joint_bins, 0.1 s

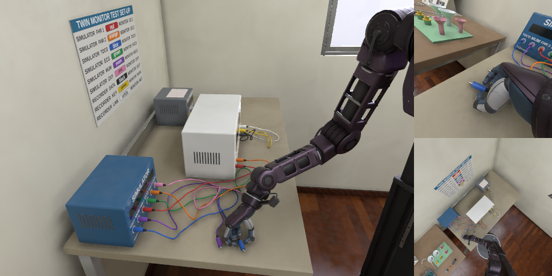R joints -1 13 -1 77 40 -37 0, 448 -174 -2, 7 43 -90, 99 -15 0, 11, tips 15 23 90, 15 57 91, 6 37 62, -8 34 55, -18 33 50. Torso joints 854. Base. Camera 716 310 666, -31 -81 -49, -93 37 -4

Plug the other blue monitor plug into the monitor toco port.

128 128 128 128 128 128 128 37 128 128 128 128 128 128 128 128 128 128 128 128 128 128 128 128 128 128 128
